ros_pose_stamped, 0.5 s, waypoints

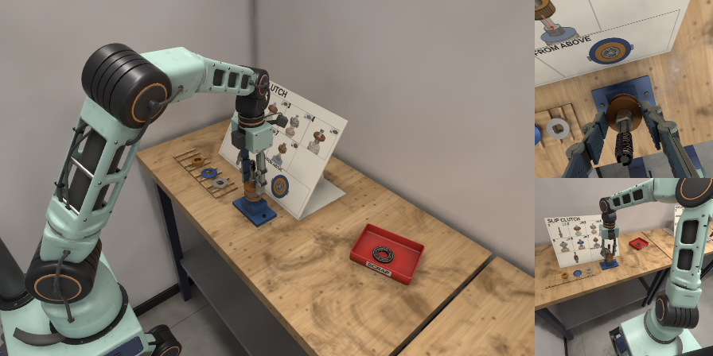R 499 82 108, 0 0 -100, 2 -100 0, 51. Base. Camera 63 -564 722, 47 63 -61, 80 -60 0
pose: {position: {x: 0.4989, y: 0.0821, z: 0.1080}, orientation: {x: -1.000, y: -0.009, z: 0.001, w: 0.001}}
gripper: {position: 0.0506}
base: {forward: 0.0000, left: 0.0000, turn_left: 0.000}

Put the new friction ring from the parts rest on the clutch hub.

pose: {position: {x: 0.4988, y: 0.0821, z: 0.1057}, orientation: {x: -1.000, y: -0.010, z: 0.001, w: 0.001}}
gripper: {position: 0.0608}
base: {forward: -0.0001, left: 0.0000, turn_left: -0.001}
